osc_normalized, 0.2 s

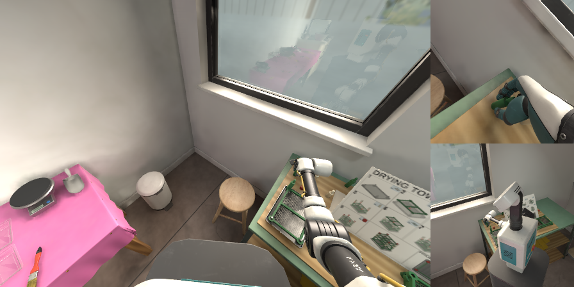R 567 -436 47, 0 0 -100, 97 -24 0, 15, tips 15 30 124, 24 61 125, 7 60 126, -10 41 66, -21 39 60. Base. Head 4 46. Camera 72 1 762, 69 5 -72, 7 -100 0

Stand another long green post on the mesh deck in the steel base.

[0.000, 0.000, 0.000, 0.000, 0.000, 0.000, 0.71, 0.000, -0.017, 0.001, 0.000, -0.016, 0.000, 0.000, 0.018, 0.001, 0.000, 0.000, 0.000, 0.000, 0.000, 0.000, 0.000, 0.000, 0.000, 0.000, 0.000]
